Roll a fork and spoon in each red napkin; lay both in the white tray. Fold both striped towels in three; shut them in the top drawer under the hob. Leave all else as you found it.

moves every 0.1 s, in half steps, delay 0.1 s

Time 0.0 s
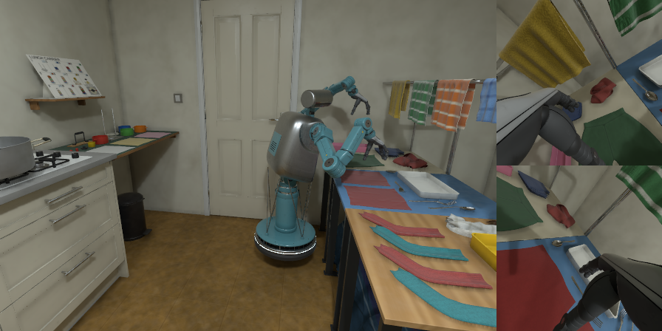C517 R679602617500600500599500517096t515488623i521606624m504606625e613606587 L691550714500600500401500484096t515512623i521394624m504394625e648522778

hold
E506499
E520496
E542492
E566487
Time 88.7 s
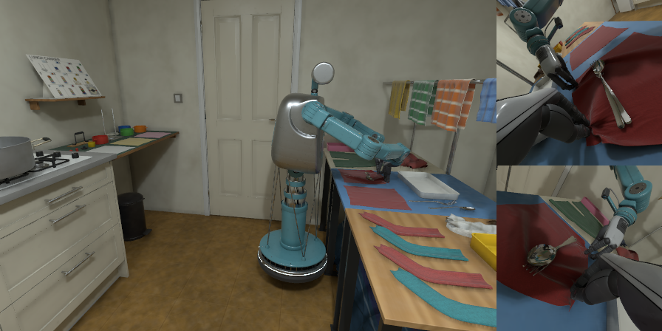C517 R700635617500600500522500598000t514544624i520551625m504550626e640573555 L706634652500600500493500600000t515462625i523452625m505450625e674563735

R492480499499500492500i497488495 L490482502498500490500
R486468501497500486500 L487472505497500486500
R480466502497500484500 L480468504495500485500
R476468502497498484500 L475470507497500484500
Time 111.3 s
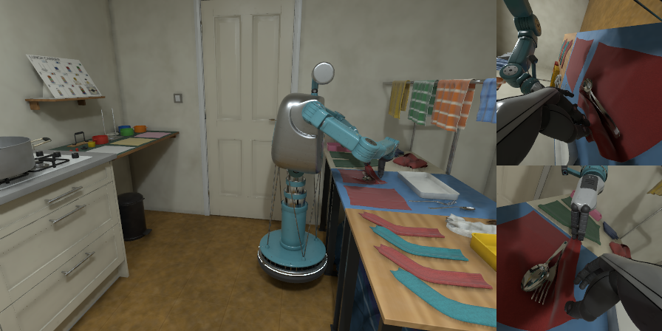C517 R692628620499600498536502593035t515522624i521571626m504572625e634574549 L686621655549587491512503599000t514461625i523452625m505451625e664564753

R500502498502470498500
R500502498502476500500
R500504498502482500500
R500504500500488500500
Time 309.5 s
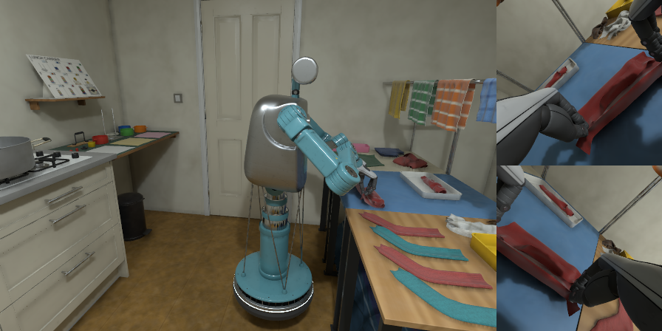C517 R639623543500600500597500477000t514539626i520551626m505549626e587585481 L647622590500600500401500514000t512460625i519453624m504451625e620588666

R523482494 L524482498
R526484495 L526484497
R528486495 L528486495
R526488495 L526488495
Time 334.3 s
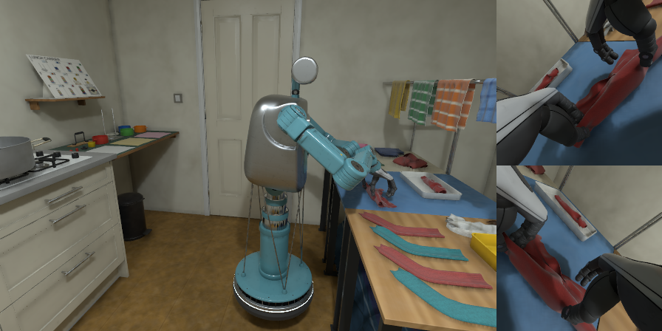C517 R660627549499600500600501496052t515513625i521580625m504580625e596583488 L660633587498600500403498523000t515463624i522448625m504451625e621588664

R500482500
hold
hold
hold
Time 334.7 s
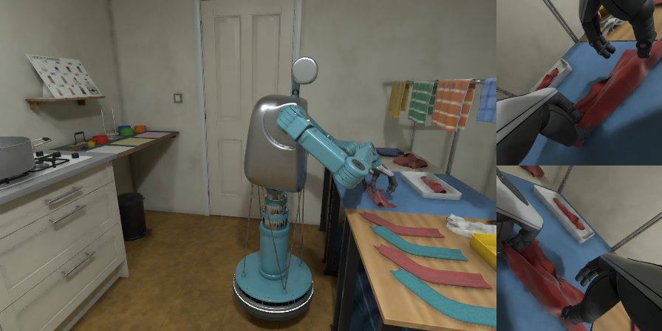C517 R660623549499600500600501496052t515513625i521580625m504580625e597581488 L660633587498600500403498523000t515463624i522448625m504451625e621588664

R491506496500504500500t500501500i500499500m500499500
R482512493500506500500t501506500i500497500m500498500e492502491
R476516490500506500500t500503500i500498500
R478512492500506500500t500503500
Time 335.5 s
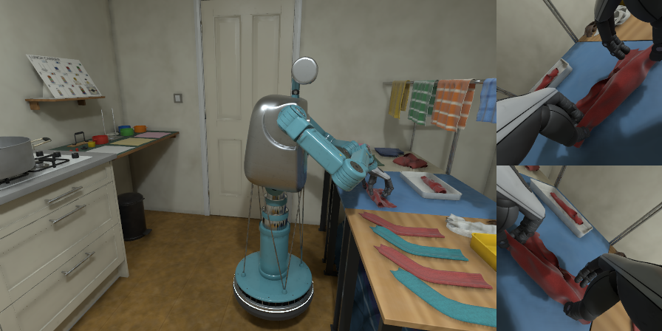C517 R655626547499600500600501491039t515521624i521575625m504576625e594583485 L660633587498600500403498523000t515463624i522448625m504451625e621588664

hold
R500504500i500501500
R500510500m500501500
R500514500
R500514500
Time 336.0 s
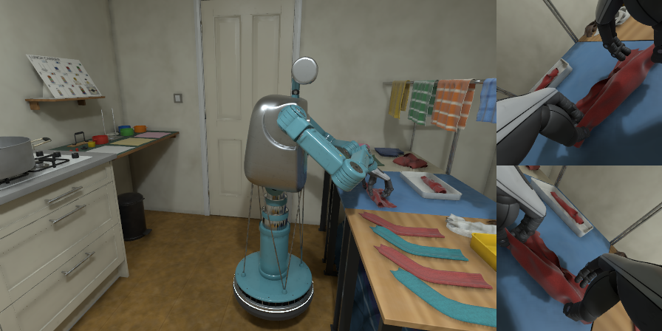C517 R655628547499600500600501491042t515518624i521576625m504575625e594583486 L660633587498600500403498523000t515463624i522448625m504451625e621588664

R500514500
R500512500
R500512500
R500514500
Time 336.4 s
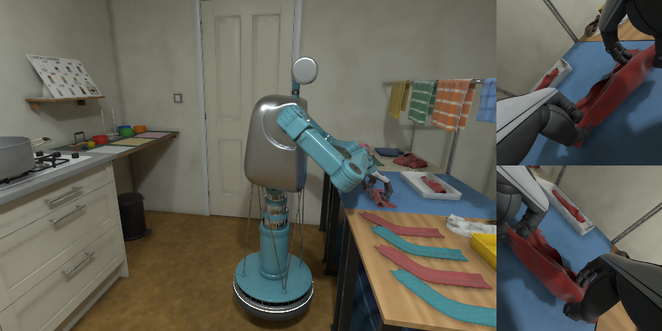C517 R655630547499600500600501491042t515518624i521575625m504576625e593584486 L660633587498600500403498523000t515463624i522448625m504451625e621588664

R500514500
R500514500
R500514500
R500514500
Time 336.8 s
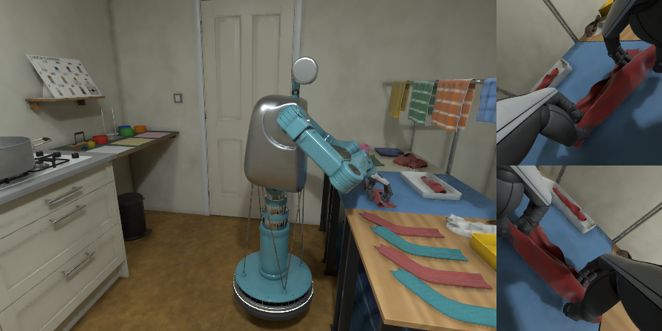C517 R655633547499600500600501491042t515518624i521575625m504576625e592585486 L660633587498600500403498523000t515463624i522448625m504451625e621588664

R500510500
hold
R498504500
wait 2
Rt500505500i500495500m500495500
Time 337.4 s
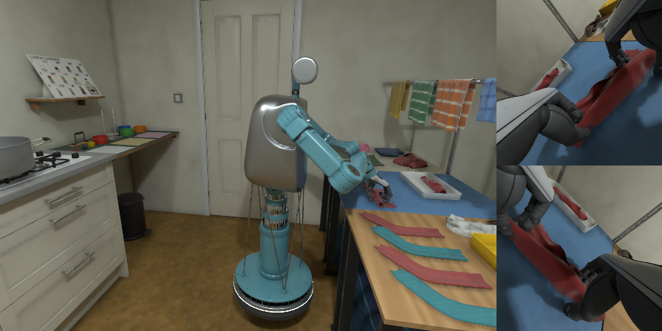C517 R655635547499600500600501491042t515518624i521575625m504576625e592586487 L660633587498600500403498523000t515463624i522448625m504451625e621588664

hold
Rt500505500i500495500
Rt500504500i500495500m500496500
Rt500504500i500495500m500496500
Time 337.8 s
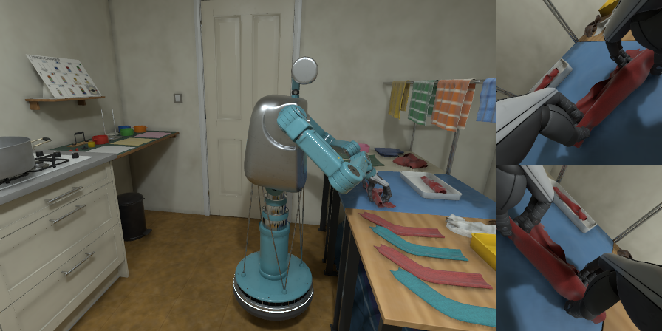C517 R655635547499600500600501491033t515523624i521571625m504571625e592586487 L660633587498600500403498523000t515463624i522448625m504451625e621588664

Rt500504500i500495500m500496500
Rt500504500i500494500m500496500
Rt500504500i500494500m500496500
Rt500504500i500494500m500496500
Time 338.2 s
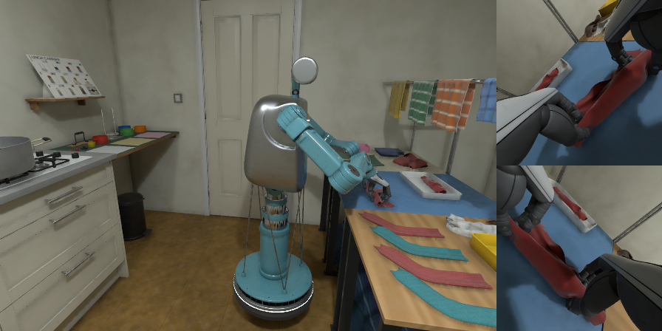C517 R655635547499600500600501491023t515527624i521565626m504567625e592586487 L660633587498600500403498523000t515463624i522448625m504451625e621588664

Rt500504500i500494500m500496501
Rt500504500i500494500m500496501
Rt500505500i500493500m500495500
Rt500505500i500493500m500494500
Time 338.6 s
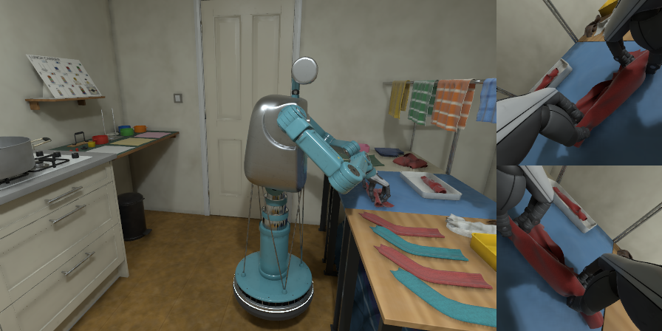C517 R655635547499600500600501491015t515531625i521559626m504562626e592586487 L660633587498600500403498523000t515463624i521448625m504451625e621588664

Rt500506500i500492500m500494500
Rt500507500i500492499m500494500
Rt501503499i500493498m500498499
Rt502510497i499492497m500496498
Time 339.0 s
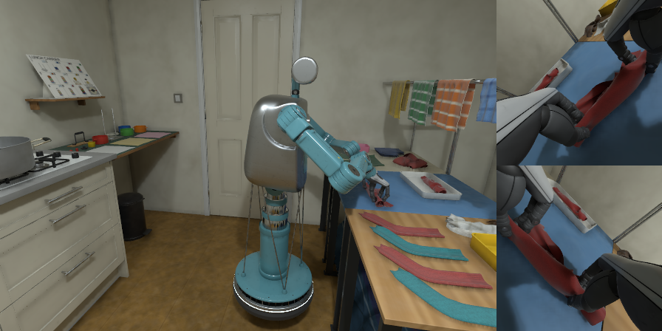C517 R655634547499600500600501491008t513532626i521553626m504558626e592586487 L660633587498600500403498523000t515463624i521448625m504451625e621588664

Rt503516495i499489496m500494498
Rt503520494i499488495m500494498
hold
hold
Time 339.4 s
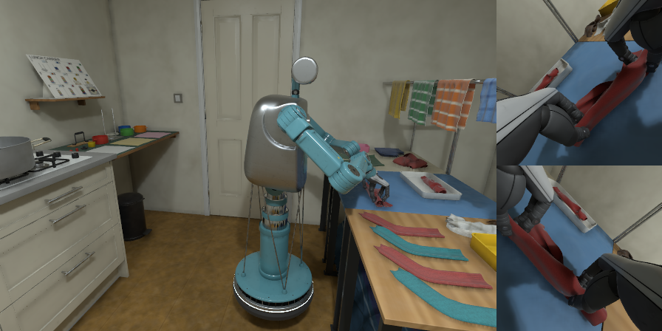C517 R655635547499600500600501491005t512533625i522550626m504555625e592586487 L660633587498600500403498523000t515463624i521448625m504451625e621588664

Ri498490496
hold
hold
R500502500
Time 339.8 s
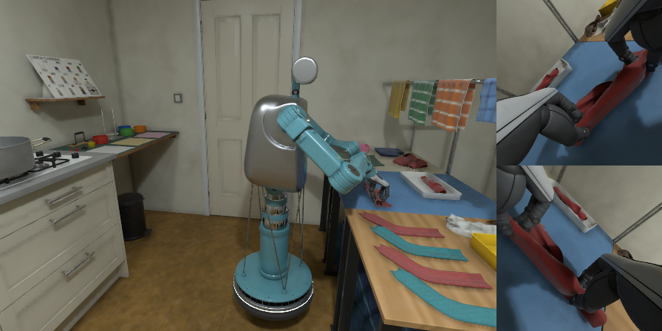C517 R655635547499600500600501491003t511535625i521550626m504555625e592586487 L660633587498600500403498523000t515463624i521448625m504451625e621588664

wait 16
R502498500 L502496500
R504492499 L506490499
R508482499t505515496i499491497 L508482499
R512476500t504510497i499493497m500498499 L510476498
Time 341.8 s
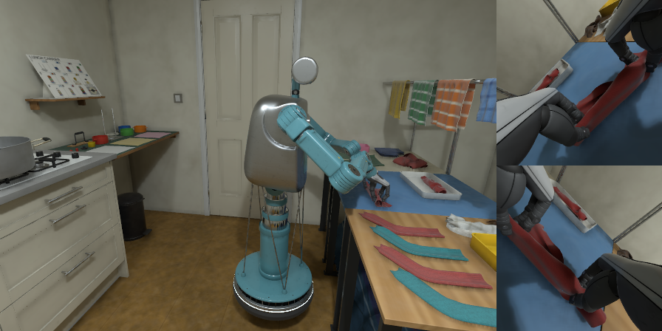C517 R655634547499600500600501491002t512536625i521551626m504554625e592586487 L661632587498600500403498523000t515463624i521448625m504451625e621588664

R514472499t503508498i499493498m500499500 L511472496
R514470497 L513472496
R514468497 L516472497
R514470497 L516470497
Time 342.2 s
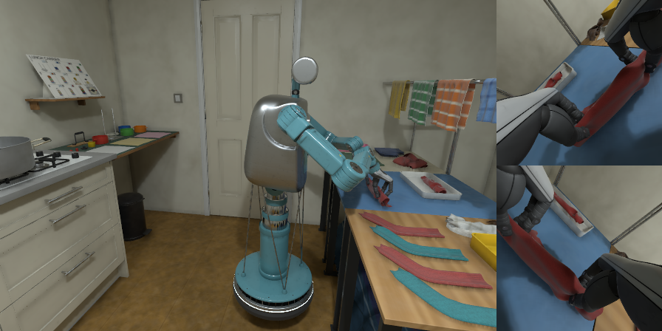C517 R658628546499600500600501491003t513535625i521551626m504555625e594584487 L664626586498600500403498523000t514463624i521448625m504451625e623586663

R514470497t503509498m500498499e516480499 L514470497
R514468497 L514470497
R514468497t503510497i499492497 L514470497e516482497
R514468499 L514470497
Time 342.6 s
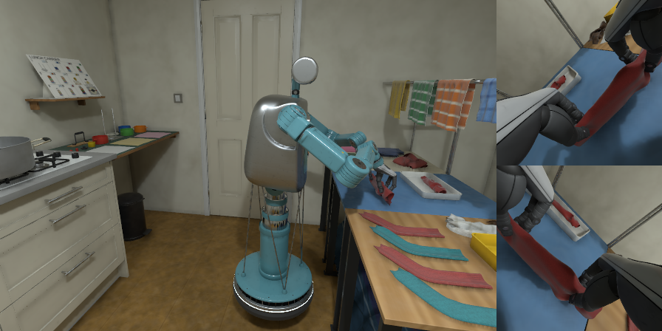C517 R661621546499600500600501491002t513536625i521552626m504555625e597580486 L667620585498600500403498523000t515463624i521448625m504451625e626583662

R514470499 L514470497
R514470497 L514470497
R514472497i499491497m500497499 L512474498
R512474498t503510497 L512476498
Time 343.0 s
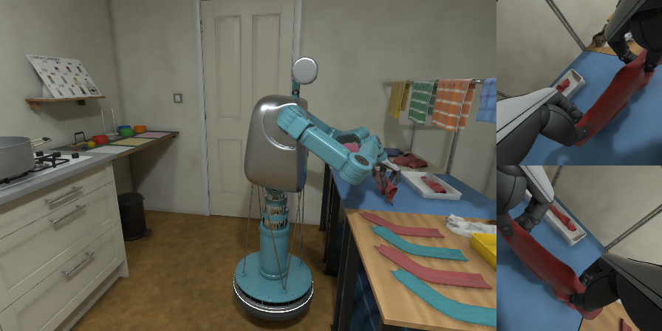C517 R664615545499600500600501491002t513536624i521552626m504555625e599577487 L670614585498600500403498523000t515463624i521448625m504451625e629580661

R508480499t503511497 L510480498
R506486499 L506486499
Ri499491497 L504494499
R502498500 L502498500
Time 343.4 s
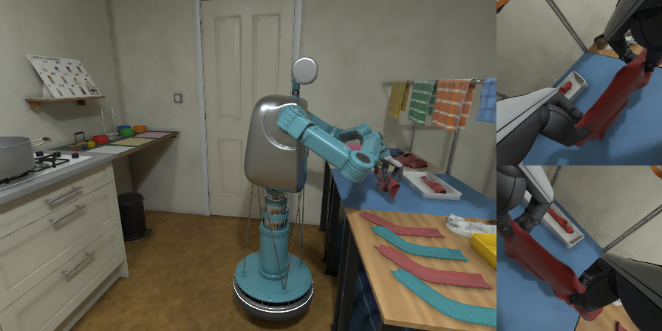C517 R666611545499600500600501491002t512536624i521551626m504554625e601575487 L671610585498600500403498523000t515463624i521448625m504451625e630578660

hold
Rt504512496i499490496
Rm500497498
Rt504513496
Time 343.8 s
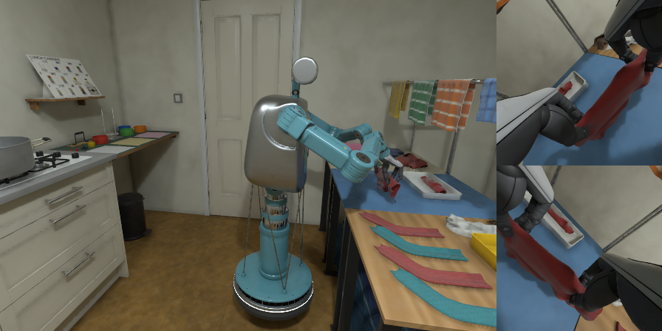C517 R666611545499600500600501491002t512536624i521551626m504554625e601575487 L672610585498600500403498523000t515463624i521448625m504451625e630578660

hold
hold
hold
hold
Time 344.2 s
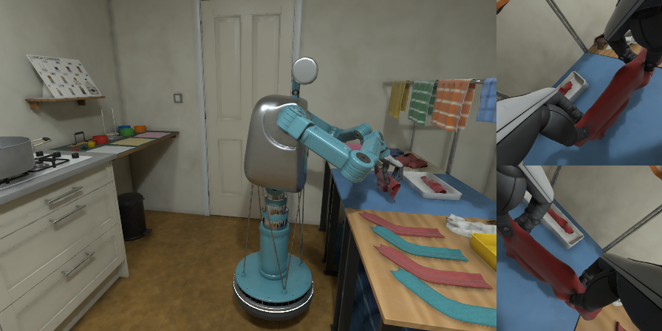C517 R666611545499600500600501491001t513537624i521551626m504554625e601575487 L672610585498600500403498523000t515463624i521448625m504451625e630578660

hold
R502498500 L502498500500502498500
R512496498499502496500 L512496498499502494500
R522492496498504490500m501497499 L524492496498502490500
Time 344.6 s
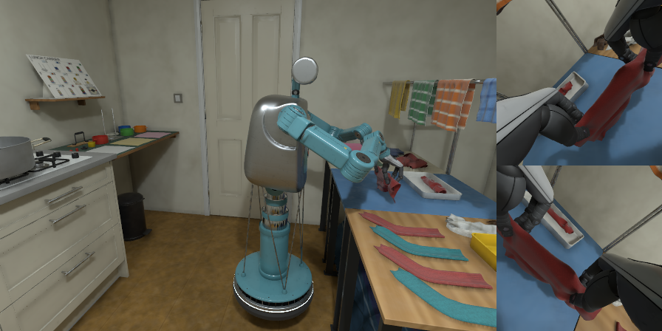C517 R666611545499600500600501491001t513537624i521551626m504554625e601575487 L672610585499600500403499523000t515463624i521448625m504451625e630578660

R526490495498504488500 L529490493498504488500
R526490495498504488500 L531490494498504488500
R526490495497504486500 L531492494497504486500
R526492495498502488500 L528492495498504488500
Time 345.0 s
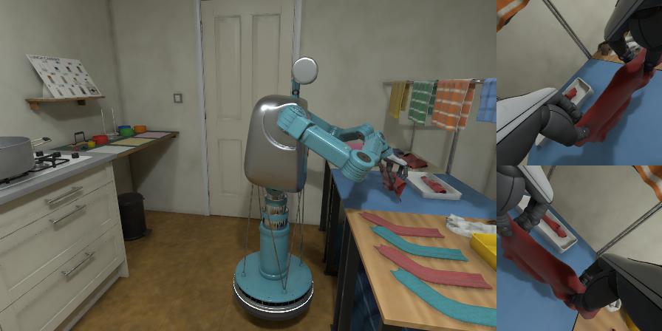C517 R672609544507600499599492488001t513537624i521551626m504555625e602575488 L679608583507600499404508525000t515463624i521448625m504451625e631577660

R516496497499502492500t504513496i500489496 L518494497499502492500
R506498499
Rt504514496
hold
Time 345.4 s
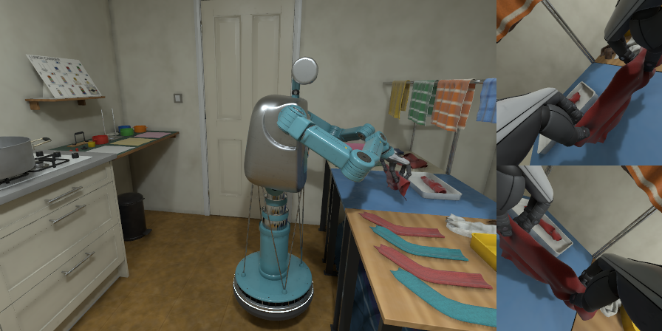C517 R675608543512599498598487487001t513537624i523551626m504554625e602575488 L682607583512599498404512526000t515463624i521448625m504451625e631577659

Ri497489496m500496498
Rt504515495i497488495
hold
hold
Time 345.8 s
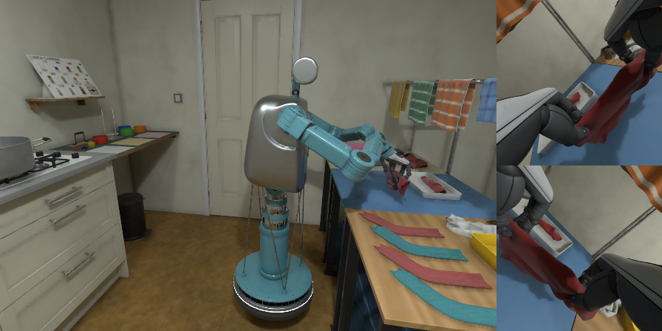C517 R675608543512599498598487487000t512537624i522551626m504554625e602575489 L682607583512599498404512526000t515463624i521448625m504451625e631577659

B501501500
B504508500
B509519500
B514532500
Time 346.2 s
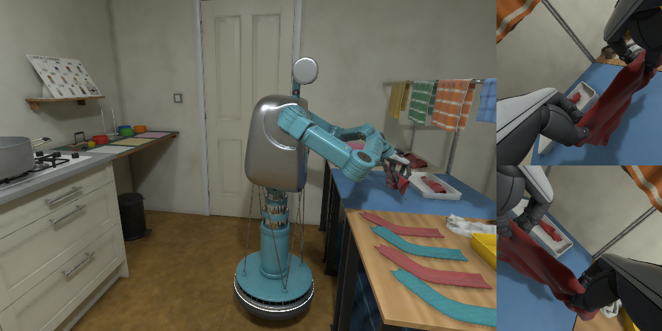C517 R676608545512599498598487487000t511536624i522549625m504553625e603575490 L683607584512599498404512527000t515463624i521448625m504451625e632577661

B518543501
B521550501
B524554500
B524554500
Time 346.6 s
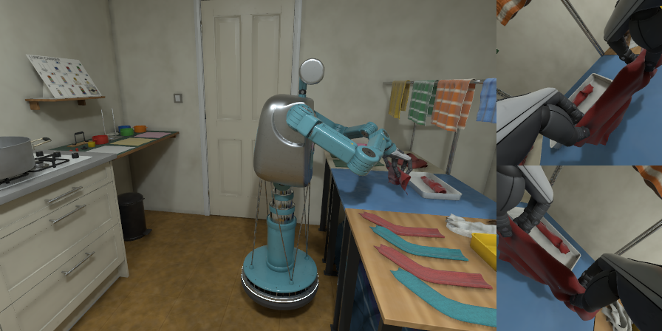C517 R688608564512599498598487487000t511536624i522549625m504553625e614575506 L695607603512599498404512526000t515463624i521448625m504451625e642577677

B523551501
B520546501
B516537500
R498500498500498500500 B511526500
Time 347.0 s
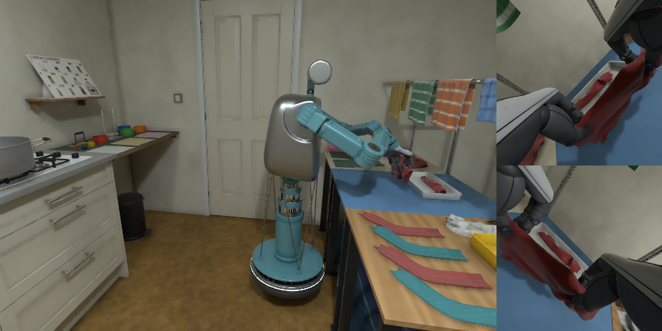C517 R702608584512599497598488487000t511536624i522549625m504553625e628575527 L709607623512599498404512526000t515463624i521448625m504451625e656577698

B506514500
hold
hold
hold
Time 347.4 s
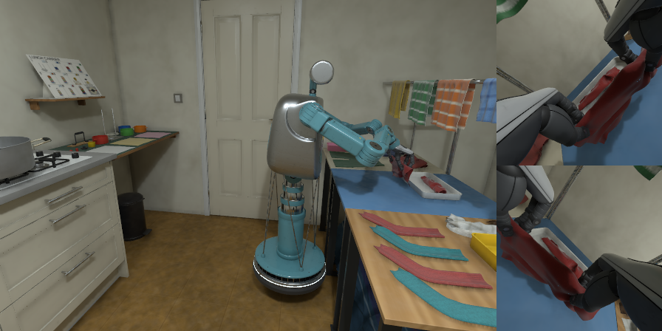C517 R705608589512599498598488488000t511536624i522550625m504553625e633575534 L712607628512599498404512526000t515463624i521448625m504451625e661577705

hold
hold
hold
hold
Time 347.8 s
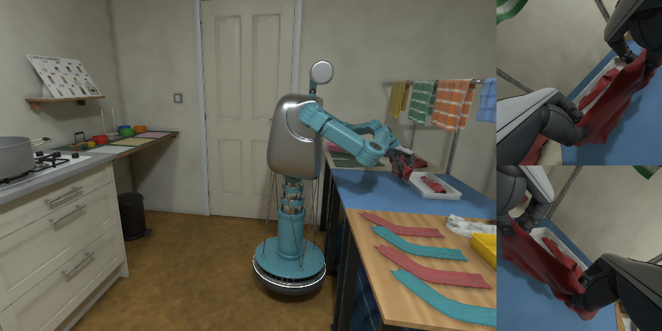C517 R705608588512599498598488488000t511536624i522550625m504553625e632575533 L712607628512599498404512526000t515463624i521448625m504451625e661577704

hold
hold
hold
hold
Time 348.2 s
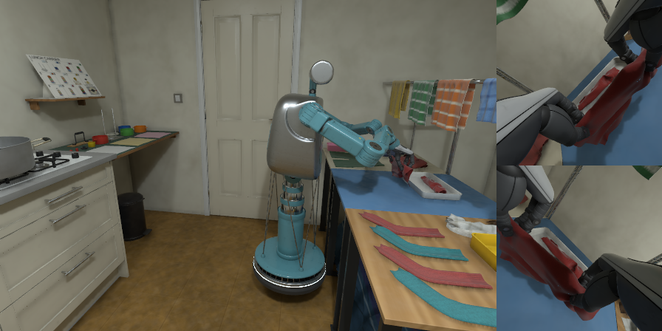C517 R705608588512599498598488488000t511536624i522550625m504553625e633575533 L712607628512599498404512526000t515463624i521448625m504451625e661577704

hold
hold
hold
hold
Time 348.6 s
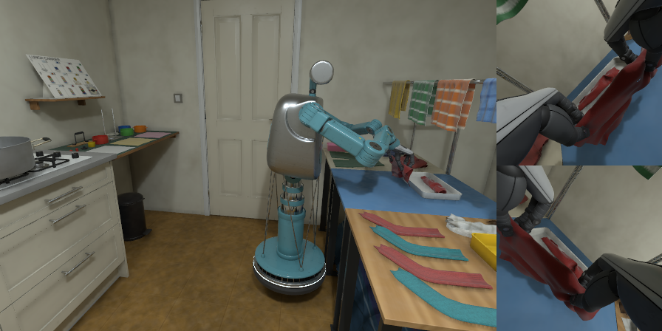C517 R705608588512599498598488488000t511536624i522550625m504553625e633575533 L712607628512599498404512526000t515463624i521448625m504451625e661577704

hold
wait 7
Rt505514496i499491496m500498499
Rt505512497i499492497m500499499
hold
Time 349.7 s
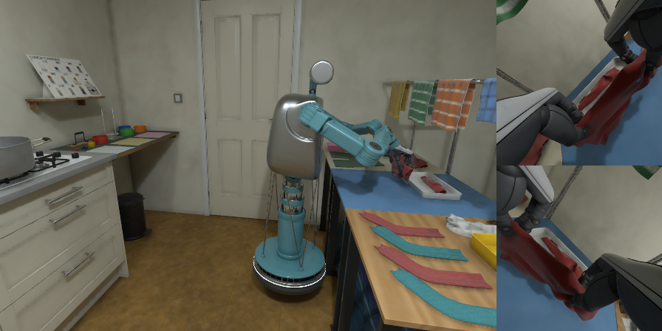C517 R705608588512599498598488488000t511536624i522549625m504553624e633575533 L712607628512599498404512526000t515463624i521448625m504451625e661577704

Rt505514496i498491497m500498499
Rt505516495i498491496
Rt504512497i498493497m500499500
hold
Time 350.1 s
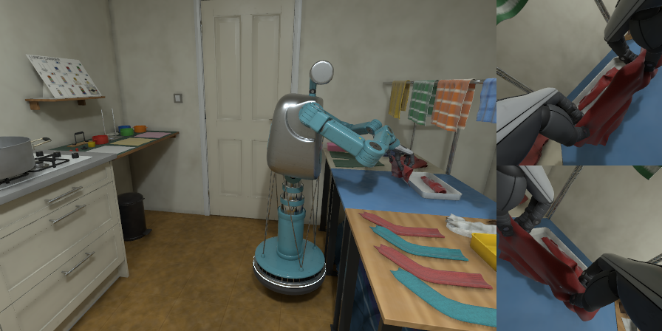C517 R705608588512599498598488488000t512537624i522550626m504553624e633575533 L712607628512599498404512526000t515463624i522448625m504452625e661577704

Rt504511497
hold
Rt504508498i500492497
hold
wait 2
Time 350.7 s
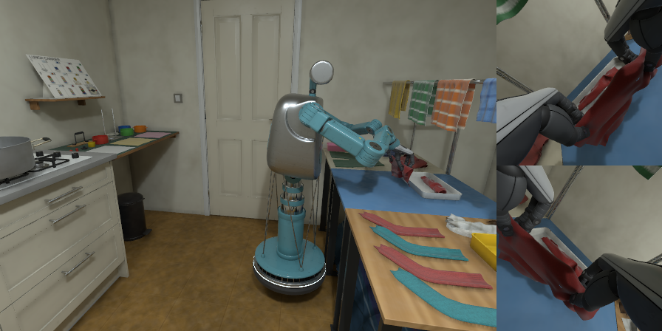C517 R705608588512599498598488488001t513537625i522551626m504554625e632575533 L712607628512599498404512526000t515463624i522448625m504452625e661577704

hold
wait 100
R508500499 L508502497
R517502495 L517504495
R527506493 L527504493
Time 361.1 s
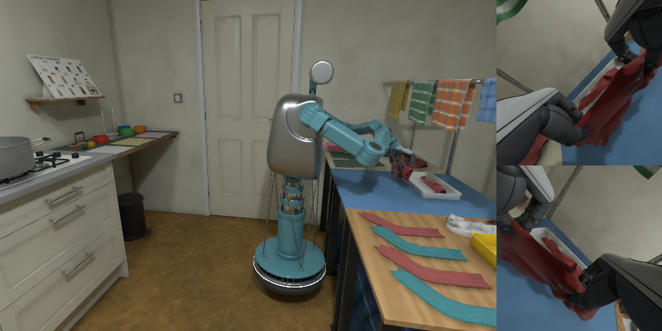C517 R706608588512599498598488488001t513536625i523551626m504553625e633575533 L712607628512599498404512526000t515463624i521448625m504452625e661577704

R535508492t503509497i498492497 L535506492
R543508490 L543508488
R547508488t503508498i498493498 L547510488
R548510487500500498500 L547510488500500498500
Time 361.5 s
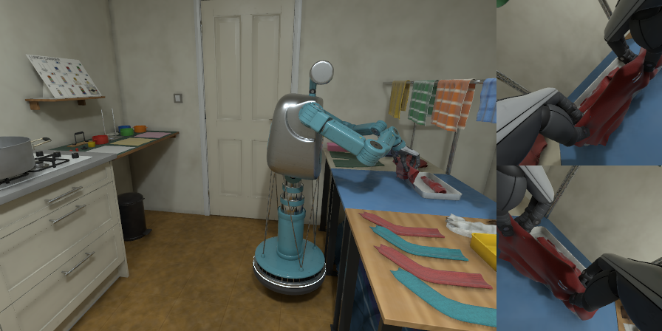C517 R713610586512599498599488488001t513537624i522551626m504553625e634574535 L720609626512599498404512526000t515463624i521448625m504452625e662576700

R547510490t503509498i499492497 L547510490499500496500
R547510490499500496500 L547510490
R547512490499500494500t503510498m500499500 L547512490499500496500
R545516490 L545516490499500494500
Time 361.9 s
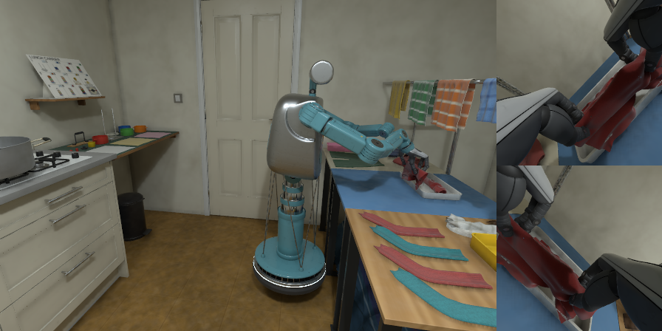C517 R723612584513599497598487488001t512535625i522550625m504553625e637573540 L730611623513599498404513526000t515463624i521449625m504452625e664575695

R543522492499500496500t503511497 L543522490
R537526493499500496500t504513496i498492497m500498499 L535526494499500496500
R530526495499500496500t504515496m500497499 L530526495
R520522496t504516495i498491496 L520522496499500496500
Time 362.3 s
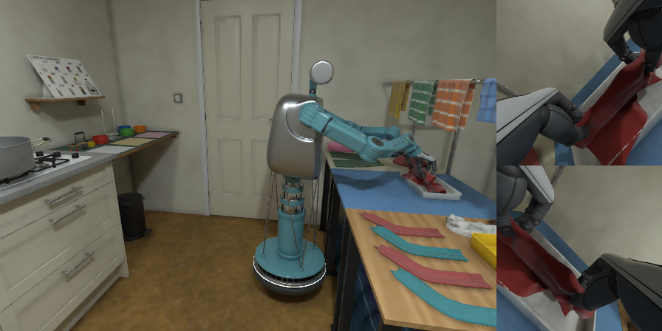C517 R732616582516599497598484488001t512535625i522549625m504553625e640573545 L739615621516599497405516526000t515463624i521449625m504452625e664574688

R511518496500500498500t504511497i499493497m500499499e503498508 L514516498
R506510499t504512497i499491497m500498499 L506510499
hold
hold
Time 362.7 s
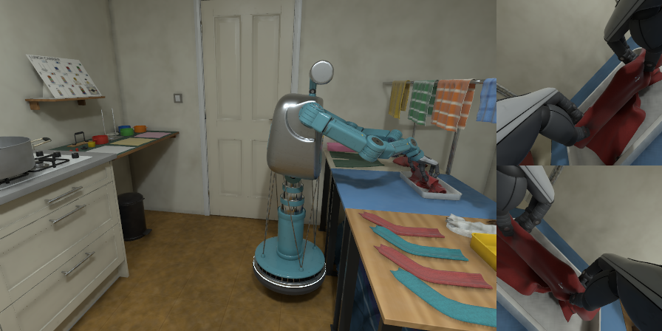C517 R735620581517598497598483488000t512537625i522551626m504553625e641572547 L742619621517598497405517526000t515463624i521448625m504452625e664575685

hold
L500500500
Rt503509497i498492497m501498499
hold
hold
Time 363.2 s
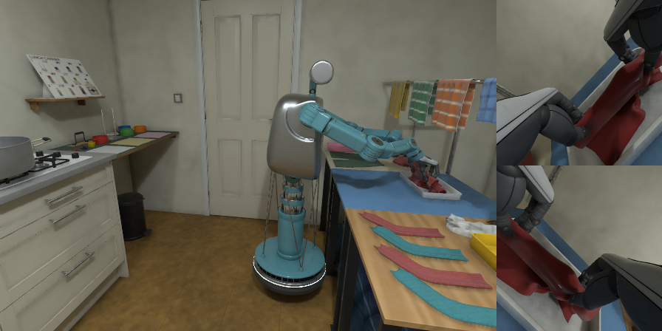C517 R735620581517598497598482488000t512537625i523551626m504553625e641572547 L742619621517598497405518526000t515463624i521448625m504452625e664575686

hold
hold
hold
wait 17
R504504499500500498500 L502504500500500498500
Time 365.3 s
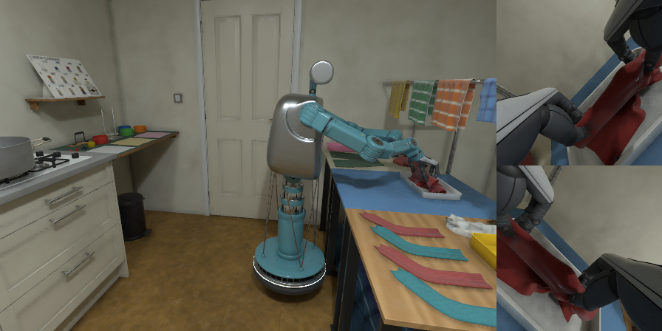C517 R735620581517598497598482488000t512536625i522551626m505553625e641572547 L742619621517598497405518526000t515463624i521449625m504452625e664575686

R506510499499500494500 L506510499499500494500
R510518498499500492500 L510518498499500492500
R512522498498500490500 L510522498498500490500
R512524498498500488500 L510524498498500488500
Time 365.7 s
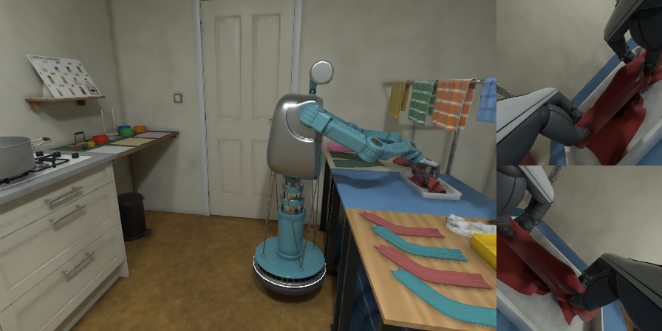C517 R737623581521598496597478488000t512536625i522551626m505553625e640574548 L744622620522598496406522526000t515463624i521448625m504452625e664576685

R508524499498500488500 L508524499498502488500e494510499
R506524499498500488500 L508524499498502488500e494510499
R506524499498500488500 L506524499498500488500e491514497
R504520499498500490500 L502522498498500490500
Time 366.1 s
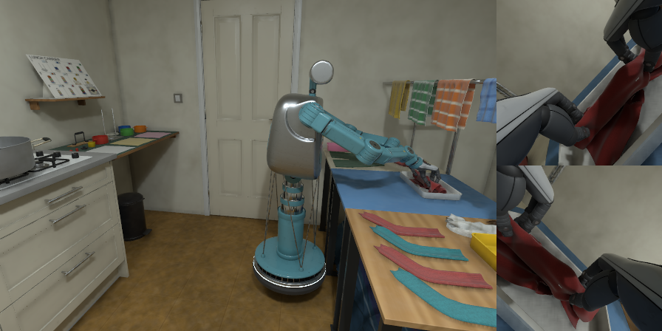C517 R739628581530595494595470489000t512536625i522551626m505553625e639577550 L746627620530595495408530526000t515463624i521448625m504452625e662578684

R502514500499500492500 L500514498499500492500
L500508500
hold
hold
